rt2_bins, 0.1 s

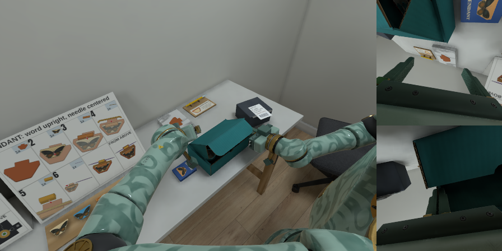R 471 -69 894, 99 0 -16, 0 100 1, 2. L 562 156 948, 55 -50 -66, 45 85 -27, 110. Base. Camera 160 382 1430, 61 -39 -69, -61 -79 -10

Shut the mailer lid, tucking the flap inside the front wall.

0 128 128 128 128 128 128 255 130 115 125 126 144 116 0 128 128 128
